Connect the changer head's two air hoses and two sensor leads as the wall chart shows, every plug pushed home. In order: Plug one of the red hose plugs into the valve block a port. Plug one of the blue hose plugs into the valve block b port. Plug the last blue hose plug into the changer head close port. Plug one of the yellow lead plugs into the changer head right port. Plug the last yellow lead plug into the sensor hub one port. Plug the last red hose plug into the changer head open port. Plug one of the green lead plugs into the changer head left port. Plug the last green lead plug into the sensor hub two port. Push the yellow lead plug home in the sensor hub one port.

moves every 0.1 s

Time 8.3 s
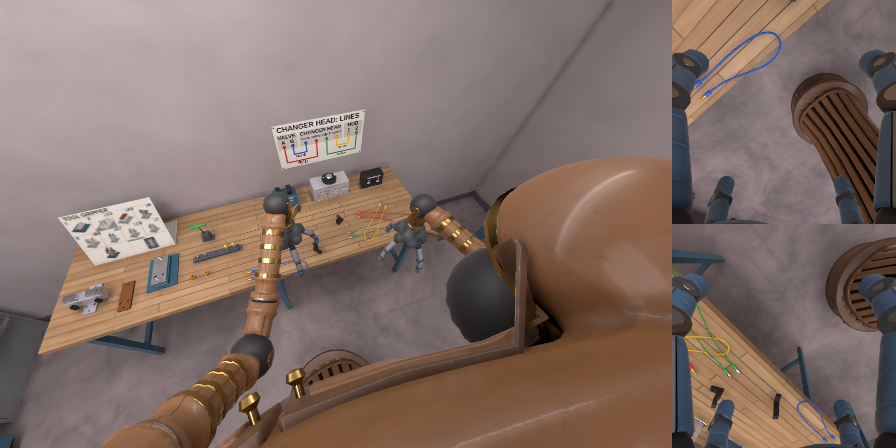C554 R566713368500600500410500456196t500390679i609500679m500609679r391500679e624643281 L450704361500600500590500544195t500610679i610500679m500390679r390500679e441667263

R499499498t500501500i498500500m500498500r502500500 L499499498
Rt500505501i492500502m500492502r508500502
Rt500508502i483500505m500483505r517500505
Rt500509502i483500504m500483504r517500504
Rt500508502i483500504m500483504r517500504
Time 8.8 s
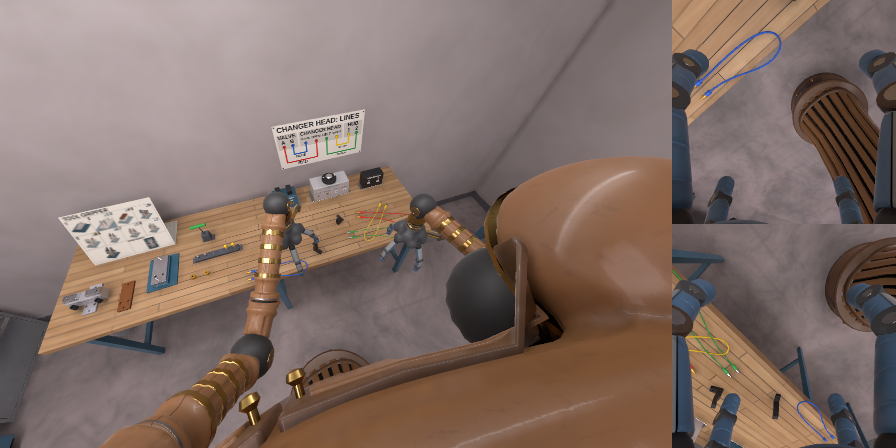C554 R566713368500600500410500456177t500398681i595500683m500595683r405500683e624643281 L449704361500600500590500544195t500610679i610500679m500390679r390500679e441667263

Rt500507501i483500503m500483503r517500503
Rt500506501i483500502m500483502r517500502
R500499499t500506500i483500501m500483501r517500501
Rt500506500i483500500m500483500r517500500
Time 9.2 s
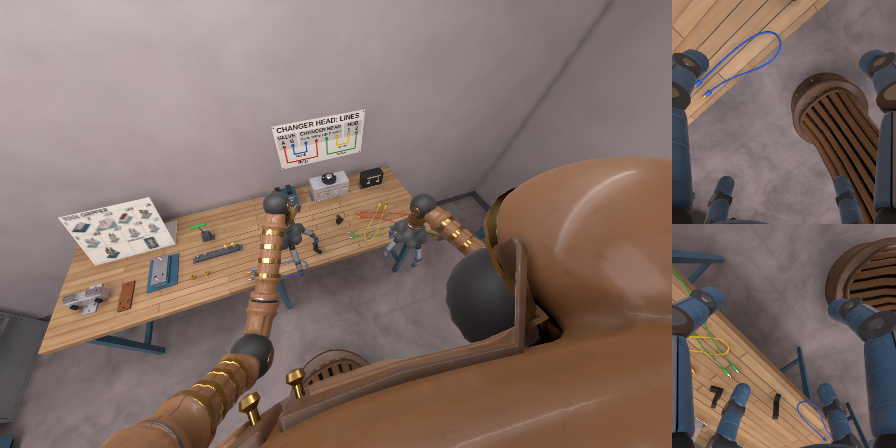C554 R566713368500600500410500456147t500407682i574500686m500574686r426500686e624643281 L449704361500600500590500544195t500610679i610500679m500390679r390500679e441667263

Rt500506499i483500499m500483499r517500499
Rt500508499i483500499m500483499r517500499
Rt500510499i483500498m500483498r517500498
Rt500511498i483500497m500483497r517500497
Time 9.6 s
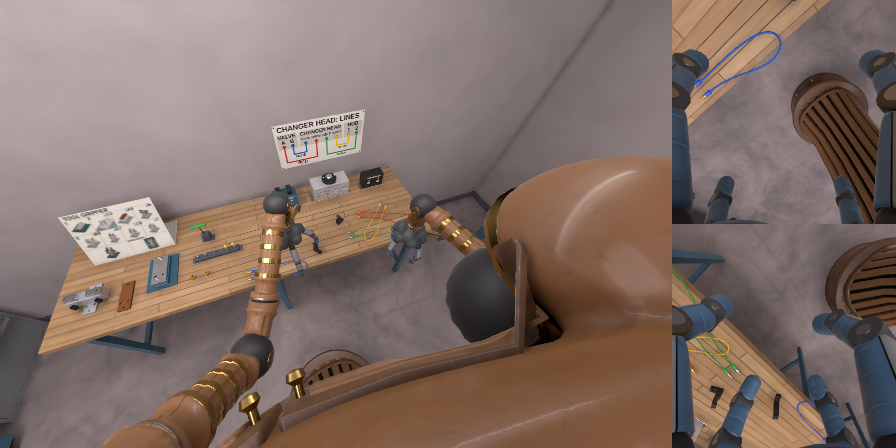C554 R566713368500600500410500456116t500418681i553500685m500553685r447500685e624643281 L449704361500600500590500544195t500610679i610500679m500390679r390500679e441667263

Rt500510498i484500496m500484496r516500496
Ri484500496m500484496r516500496
Ri487500497m500484495r513500497
R499498497i492500498m500485494r508500498
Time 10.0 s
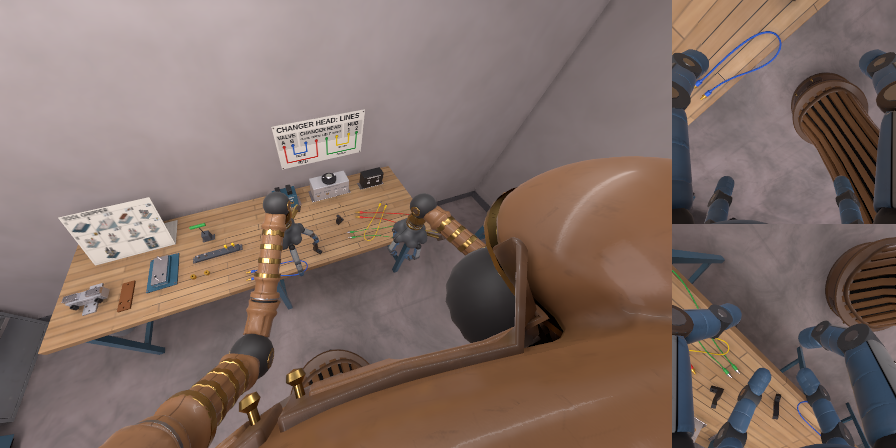C554 R566713368500600500410500456086t500427679i533500680m500533680r467500680e624643281 L449704361500600500590500544195t500610679i610500679m500390679r390500679e441667263

Rm500485494
Rm500485493
Rm500486492
Rm500486492
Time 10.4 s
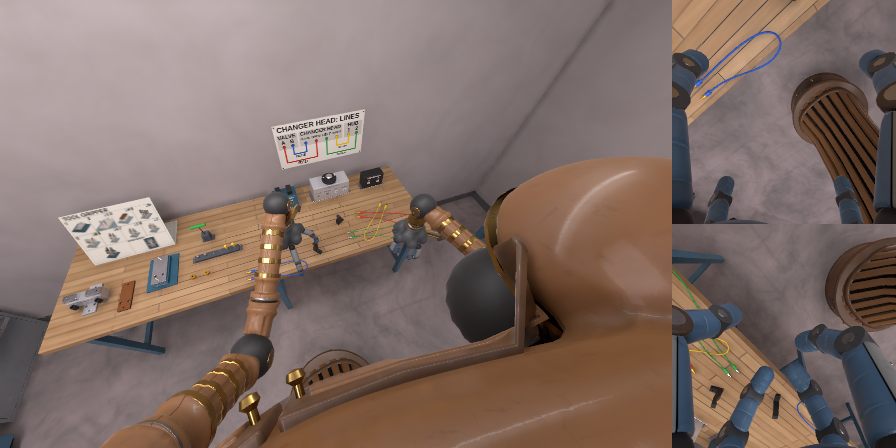C554 R566712367500600500410500456067t500428679i530500679m500514671r470500679e624643281 L449704361500600500590500544195t500610679i610500679m500390679r390500679e441667263

R499499498m500487491
Rm500487491
R499500497m500488490
R498501497500501501500m500488489
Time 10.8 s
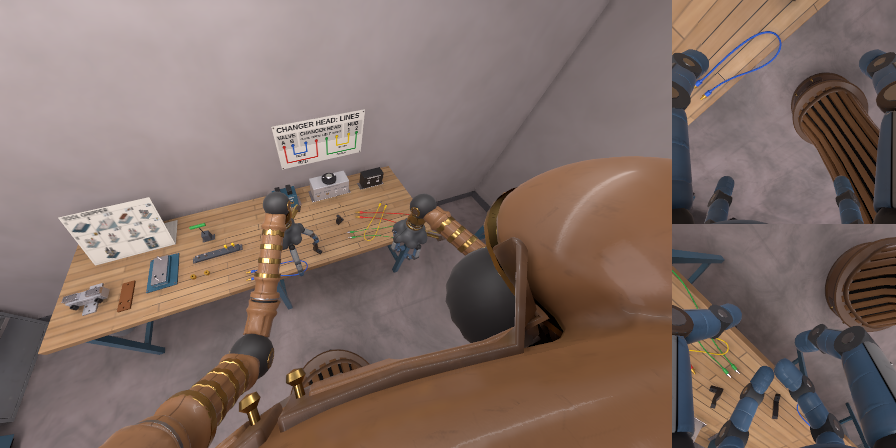C554 R566713367500600500410500456051t500428679i530500679m500498660r470500679e624643281 L449704361500600500590500544195t500610679i610500679m500390679r390500679e441667263

R497501497m500489489
R496502496500502502500m500490489
R495503495500503502500m500490488
R494504495500503502500m500491488
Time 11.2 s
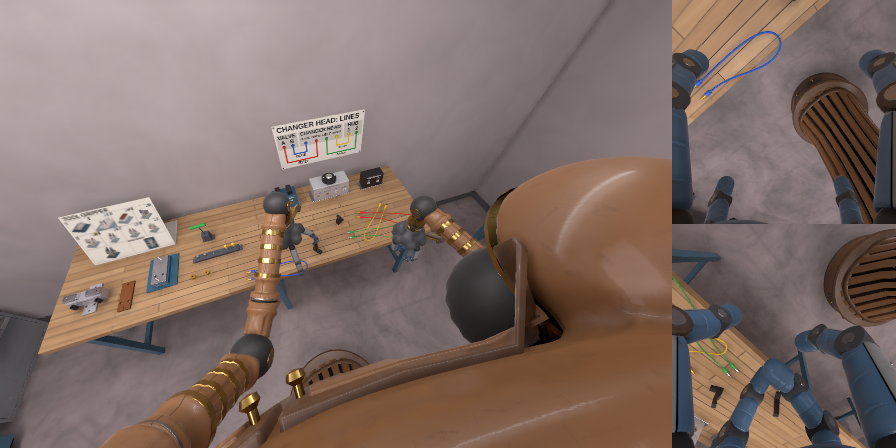C554 R564714366497600499409497459038t500428679i530500679m500485646r470500679e623644279 L449704361500600500590500544195t500610679i610500679m500390679r390500679e441667263

R493505495500503503500m500492488
R493506495500503503500m500492487e492509492
R492506495501504504500m500493487
R490506494501505504500m500496490
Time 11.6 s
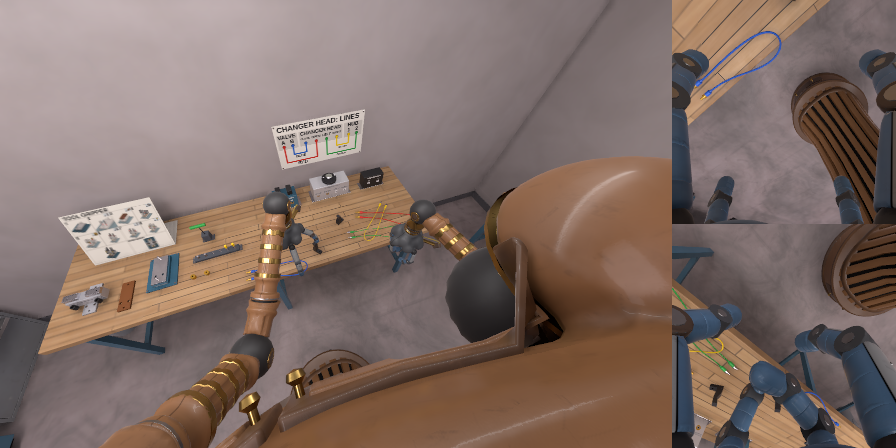C554 R561717365492600500407493464027t500428679i530500679m500475630r470500679e620648275 L449704361500600500590500544195t500610679i610500679m500390679r390500679e441667263

R489506494500505504500m500498492
R488506495500505505500m500500494e488511491
R487507495500505505500m500500494e486513489
R486507495500506505500m500500495e486512490
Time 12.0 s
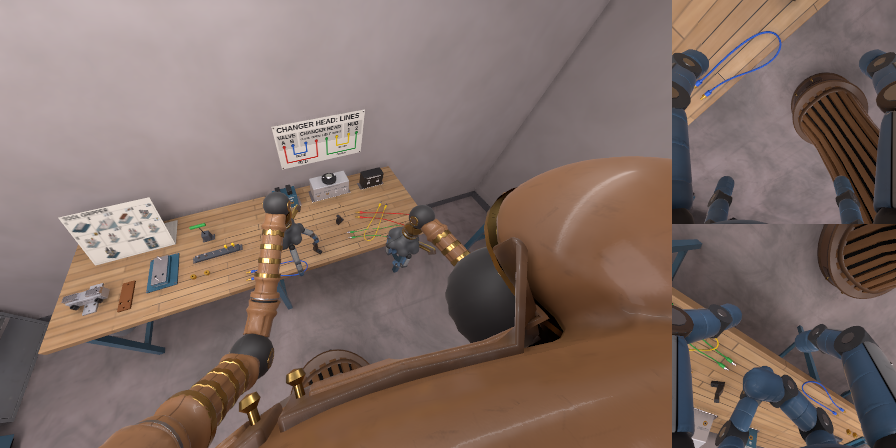C554 R555720363485599501405486472026t500428679i530500679m500473621r470500679e615652270 L449704361500600500590500544195t500610679i610500679m500390679r390500679e441667263

R484506496501507506500m500501495e485512489
R483505497501507506500m500501495e484513489
R482505498501507507500m500501496e482513490
R481505500501507507500e481513490 L500499499
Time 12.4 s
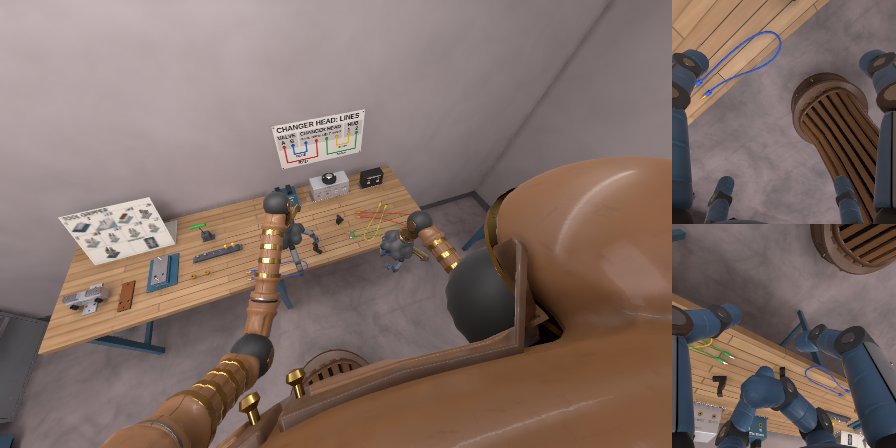C554 R548723362475597504404477482027t500428679i530500679m500474614r470500679e608658264 L449704361500600500590500544195t500610679i610500679m500390679r390500679e441667263

R480504501501508507500e479513491
R479502503501509508500e478514491
R478500505502509508500e477514492
R477499506502509508500e475513493
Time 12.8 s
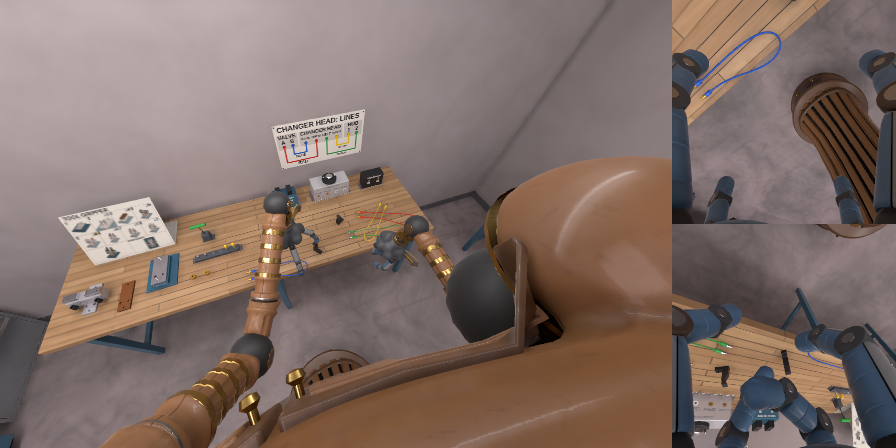C554 R538724365465593509406466494027t500428679i530500679m500474613r470500679e599664260 L450704362500600500590500544195t500610679i610500679m500390679r390500679e441667263

R476498509502509508500e473513494
R477496512503509509500e472513496
R476494514503510509500e471513497
R477492516503510509500e470512499
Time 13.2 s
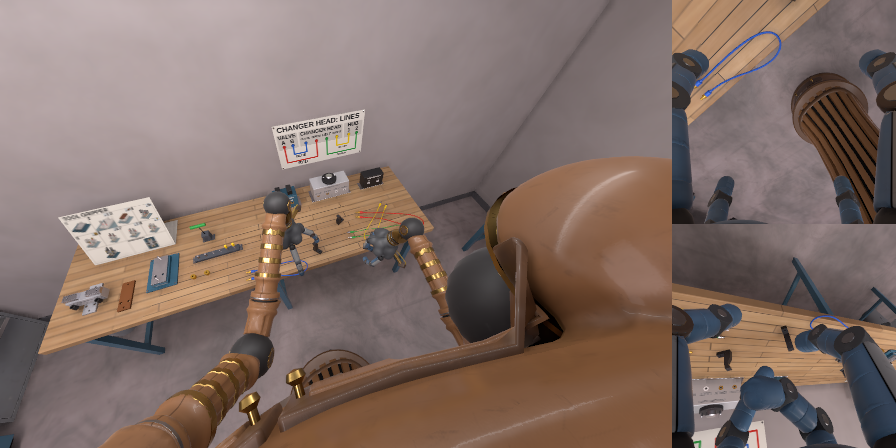C554 R528723371455587518412453506027t500428679i530500679m500474613r470500679e587669257 L450704362500600500590500544195t500610679i610500679m500390679r390500679e441667263

R479490518503510509500e471511500
R483490518504508508500e473509500
R486492515505506506500e476508499
R490494513506504505500e480506498
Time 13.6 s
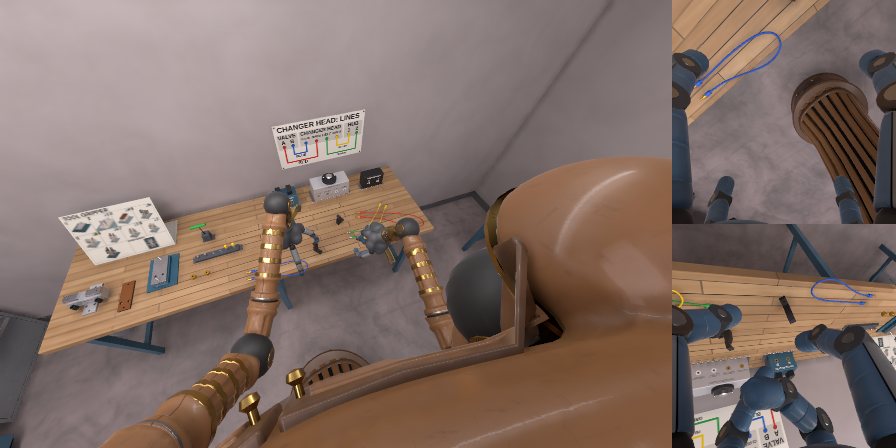C554 R520719379448580529419442514027t500428679i530500679m500474613r470500679e576673256 L450704362500600500590500544195t500610679i610500679m500390679r390500679e441667263

R492494512506503504500e481505499
R493493513507503503500e481505500
R493492515507503503500e481505501
R494491517507503503500e481504503
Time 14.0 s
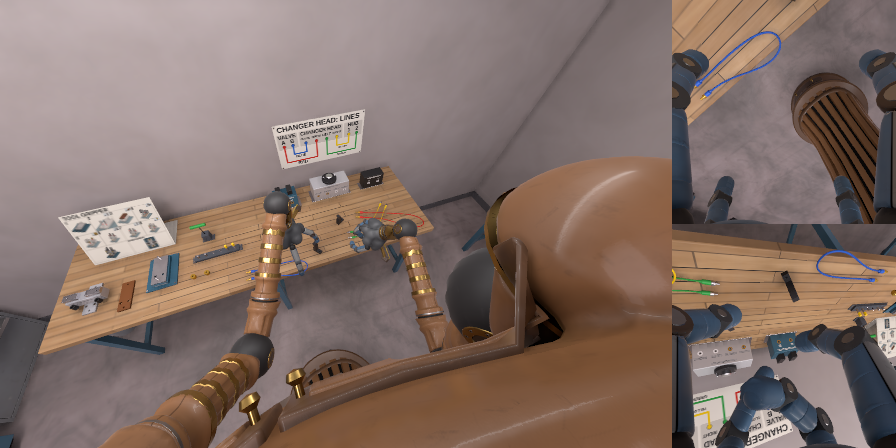C554 R516716387445574539423437511027t500428679i530500679m500474613r470500679e568675256 L450704362500600500590500544195t500610679i610500679m500390679r390500679e441667263

R495489518508503503500e481504504
R498489518508504503500e482504504
R499487520508504502500e483503505
R499486520508503502500e483502508
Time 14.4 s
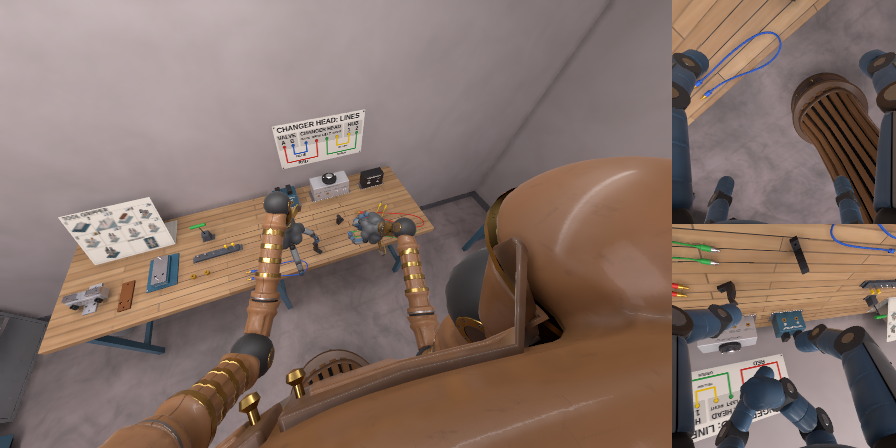C554 R515711396444566550427432507027t500428679i530500679m500474613r470500679e560677257 L450704362500600500590500544195t500610679i610500679m500390679r390500679e441667263

R498486521508502501500e483503510
R498487522508502501500e483503511
R499486523508502500500e483502513
R501485525509502500500e485502515
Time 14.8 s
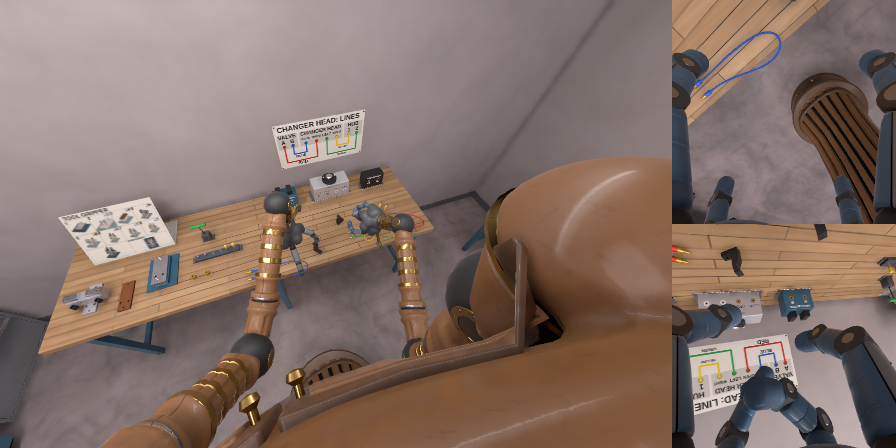C554 R515705407445559559428431501027t500428679i530500679m500474613r470500679e553678262 L450704362500600500590500544195t500610679i610500679m500390679r390500679e441667263

R502483526509502499500e487502516
R504482526509502499500e488501518
R505479526509502499500e489500519
R500471528510501499500e489500523
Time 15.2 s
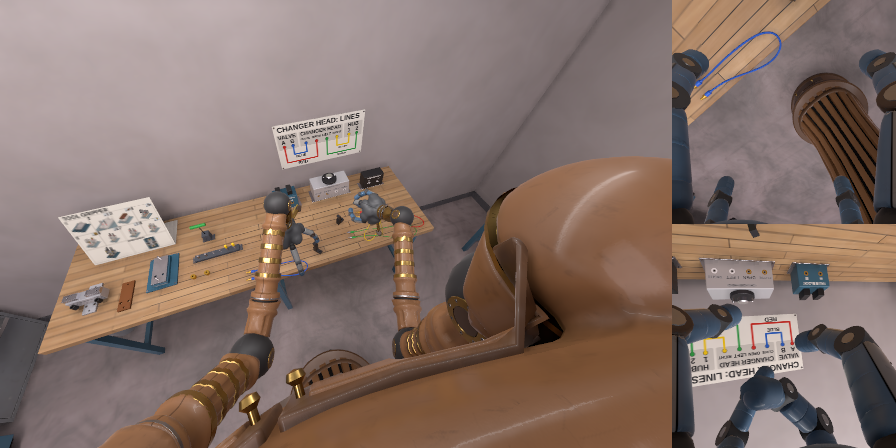C554 R517697420447551568427432493027t500428679i530500679m500474613r470500679e547678269 L450704362500600500590500544195t500610679i610500679m500390679r390500679e441667263

R490460530511498500500
R481450531512495500500
R476446528512492498500
R477448523511490495500e497493539
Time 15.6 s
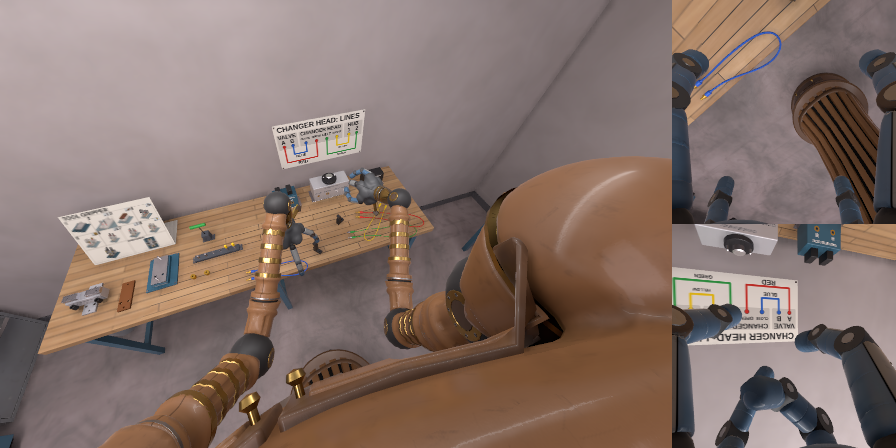C554 R509676434442539571427436476027t500428679i530500679m500474613r470500679e543677284 L450704361500600500590500544195t500610679i610500679m500390679r390500679e441667263

R479450518510489493500e502492540
R482448517511487491500e505490545
R486453513509487489500e507488544
R490458510508488489500e510486541
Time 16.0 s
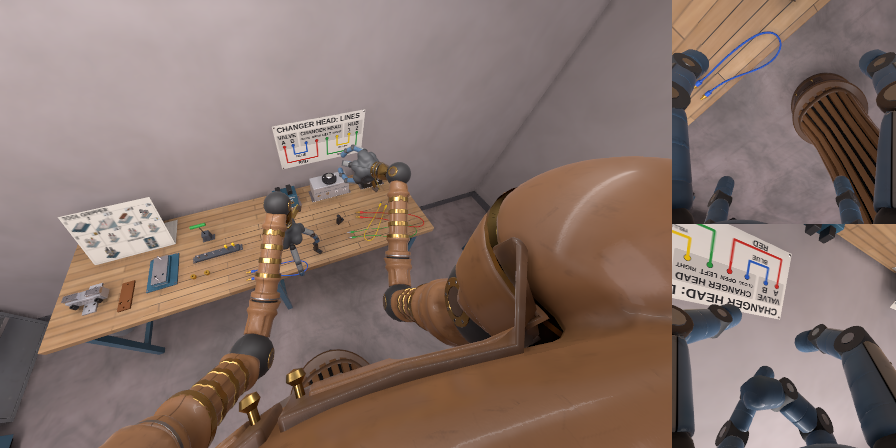C554 R501656442434537565426451454027t500428679i530500679m500474614r470500679e545673301 L450704361500600500590500544195t500610679i610500679m500390679r390500679e442667263

R494459508509488488500e513485539
R497463505508488487500e516484537
R501467504507489486500e519483536
R504470503507489485500e522481534
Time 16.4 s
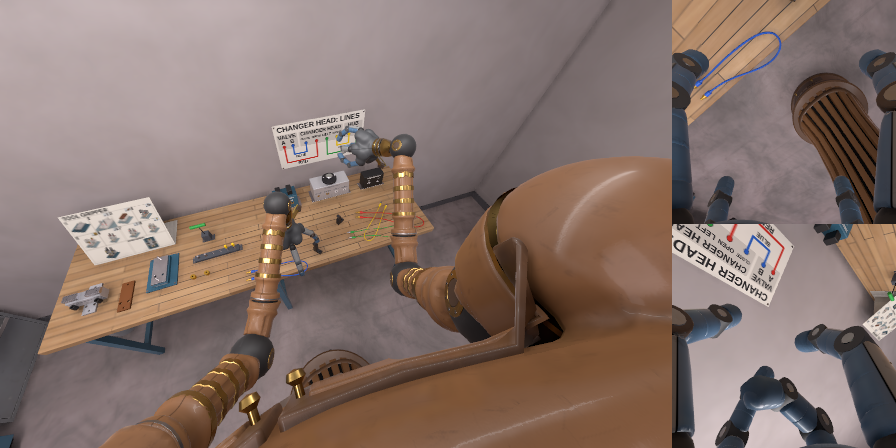C554 R500640445432543559428473436027t500428679i530500679m500474614r470500679e552667316 L450704361500600500590500544195t500610679i610500679m500390679r390500679e442667262

R508473501507489485500e524480531
R512477499506490484500e525480528
R514482498505491484500e527479526
R516485497504491483500e529478524
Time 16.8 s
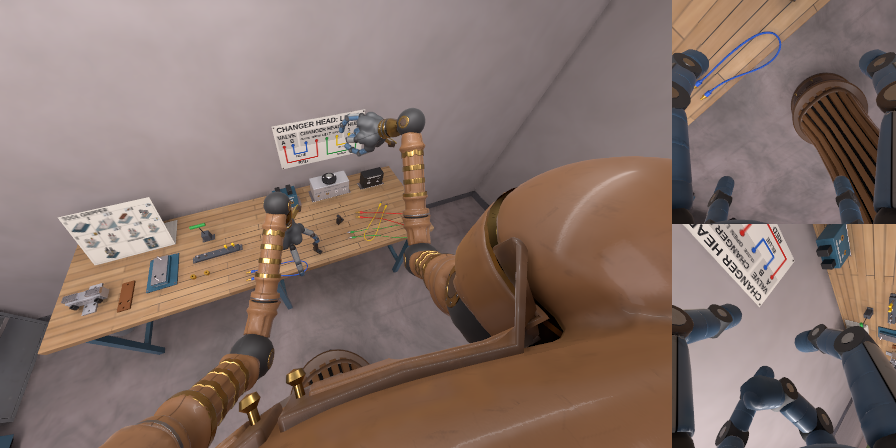C554 R505631446435554553435497424027t500428679i530500679m500474614r470500679e563658328 L450704361500600500590500544195t500610679i610500679m500390679r390500679e441667262

R520488495503491482500e530476522
R523490494502492482500e530476519
R525493494502492483500e530476517
R526494494501492483500e531476514
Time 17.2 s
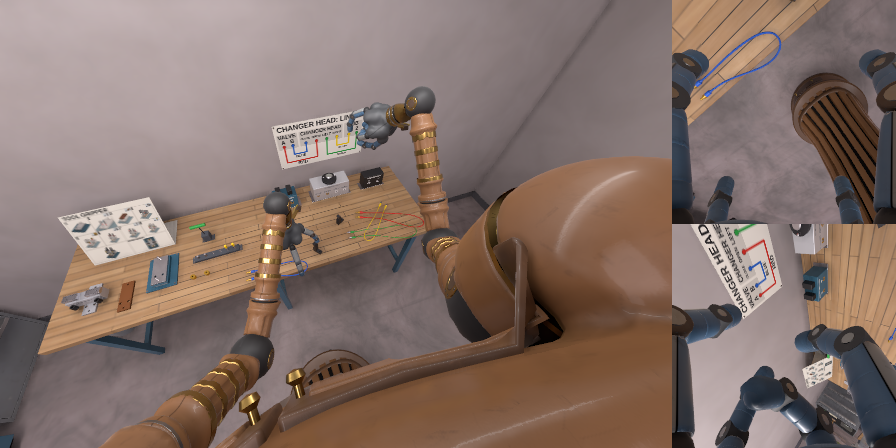C554 R516628444446569549447517417027t500428679i530500679m500474614r470500679e576649335 L450704361500600500590500544195t500610679i610500679m500390679r390500679e441667262

R524494494502492483500e531475513
R517491495504492485500e530475510
R508488497507490488500e529476507
R502488498508489489500e528476505
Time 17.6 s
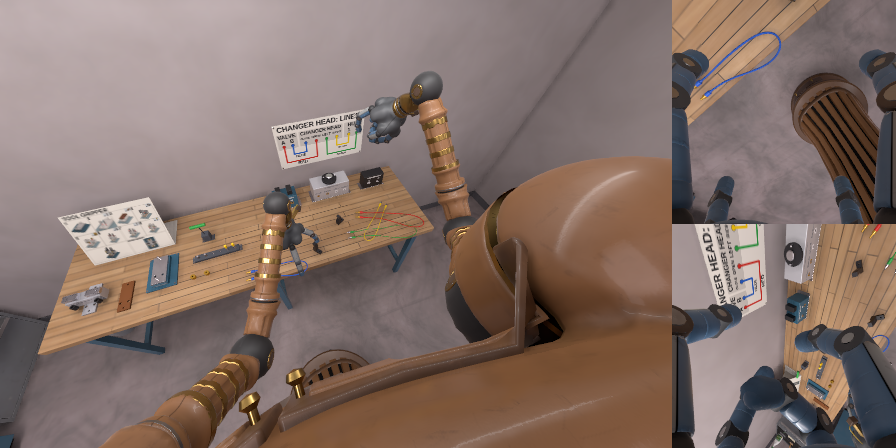C554 R524625443456576547464533413027t500428679i530500679m500474614r470500679e590639338 L450704361500600500590500544195t500610679i610500679m500390679r390500679e441667262

R501491498508489490500e527477504
R502494496507490491500e527478501
R504498495506490491500e526479499
R505501494505490491500e524480498
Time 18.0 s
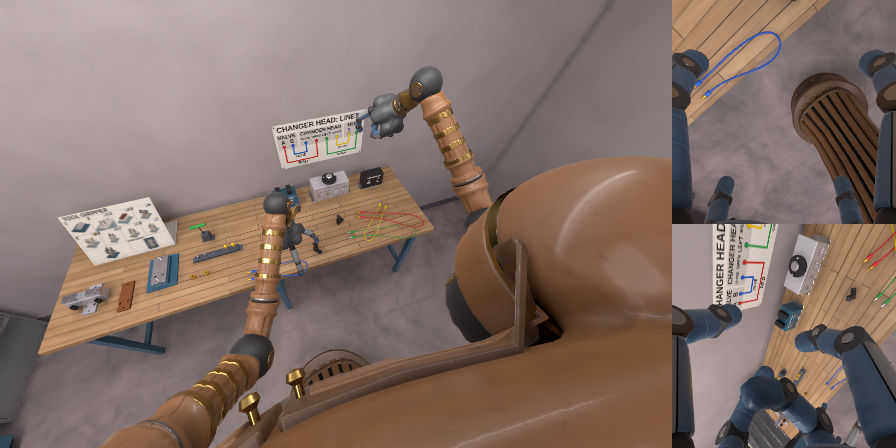C554 R525623442461578549484547413027t500428679i530500679m500474614r470500679e602629339 L450704361500600500590500544195t500610679i610500679m500390679r390500679e441667262

R506503493504491492500e523481497
R507505492503492492500e522481495
R507507492503492492500e521481495
R508509491502492493500e520482494
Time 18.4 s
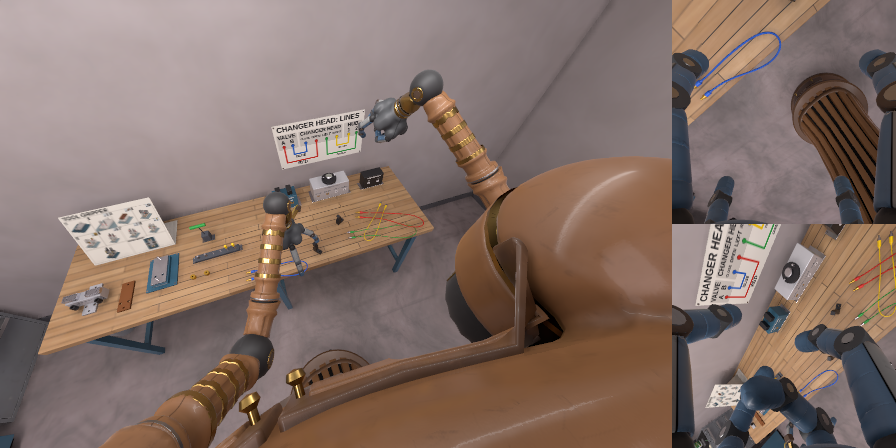C554 R529626440465580549503553415027t500428679i530500679m500474614r470500679e613621336 L450704361500600500590500544195t500610679i610500679m500390679r390500679e441667262

R510510490501493493500e518484494
R510511490501493493500e517484494
R510512491500494494500e515485494
R511511491500495495500e514486493
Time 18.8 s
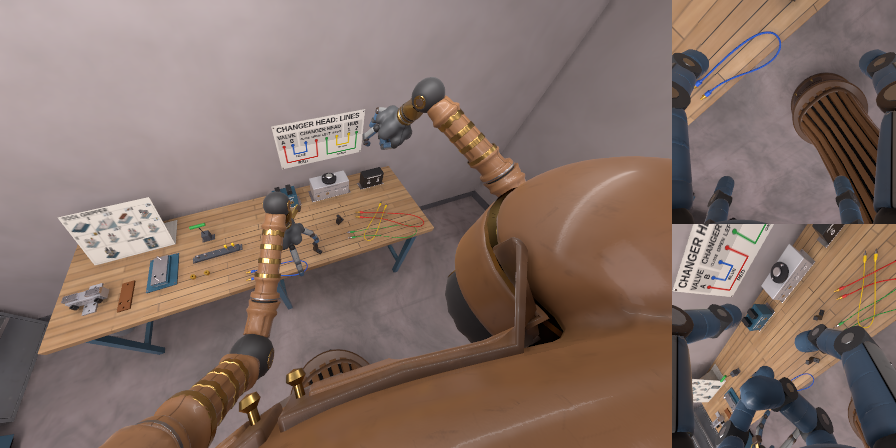C554 R533632436469583547517553417027t500428679i530500679m500474614r470500679e621614333 L450704361500600500590500544195t500610679i610500679m500390679r390500679e441667262

R511511490500495495500e513486493
R511511490499495495500e512487494
R510510490499496495500e511488495
R510510490499496496500e509490495
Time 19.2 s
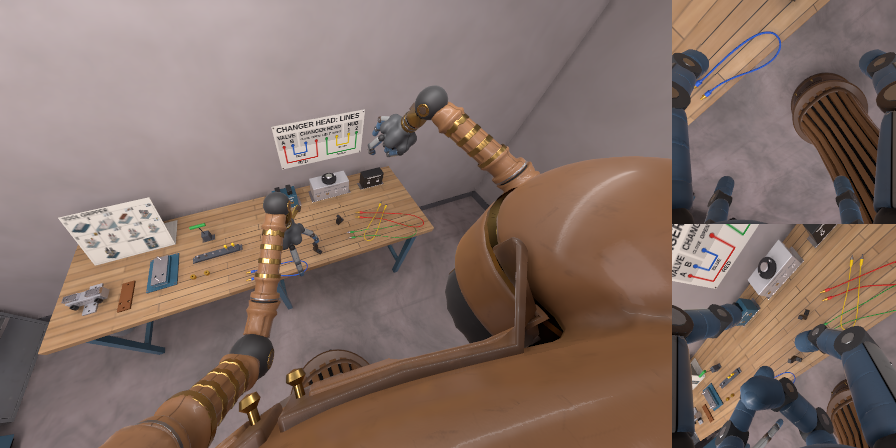C554 R539637433472585544527551418027t500428679i530500679m500474614r470500679e627608329 L450704361500600500590500544195t500610679i610500679m500390679r390500679e441667262

R509509491499496497500e508491495
R509508492499497497500e507491496
R508507492499498497500e506492497
R506506493499498498500e505494497
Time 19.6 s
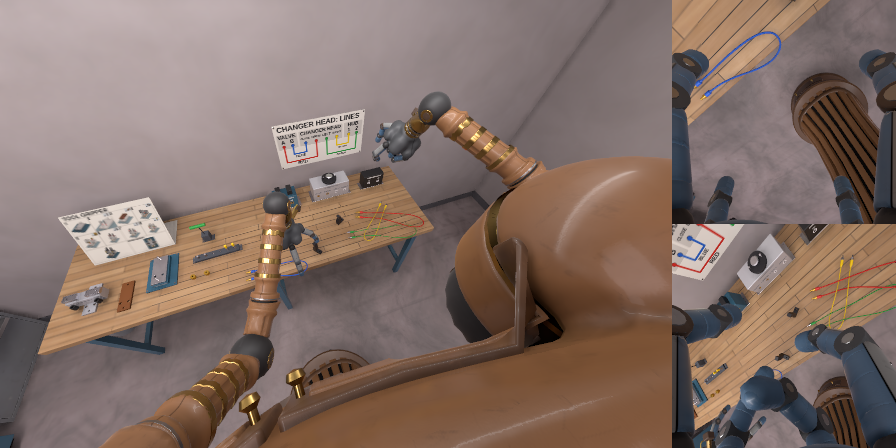C554 R543642430474587542533549419027t500428679i530500679m500474614r470500679e631604326 L449704361500600500590500544195t500610679i610500679m500390679r390500679e441667262

R505505493499498498500e503496498
R505503494e503496498
R503502495500500499500e502496499
R501501496500499499500
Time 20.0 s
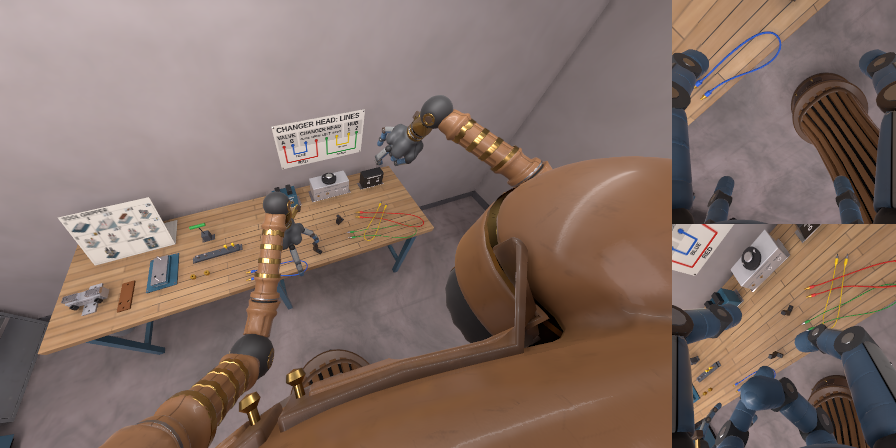C554 R545644428475588540536547419027t500428679i530500679m500474614r470500679e633602324 L449704361500600500590500544195t500610679i610500679m500390679r390500679e441667262

R500500498
hold
hold
Rt500505500
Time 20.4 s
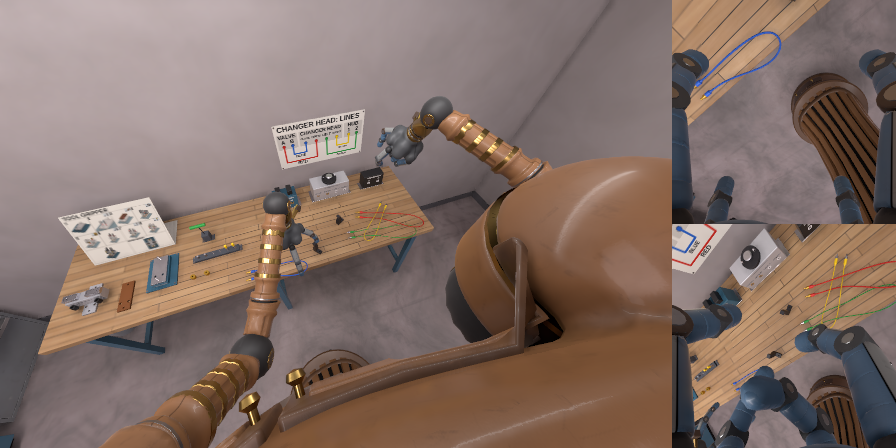C554 R546645428475588540537547420027t500428679i530500679m500474614r470500679e633602324 L449704361500600500590500544195t500610679i610500679m500390679r390500679e441667262

Rt500517502
Rt500508505
Rt500512503
Rt500524496
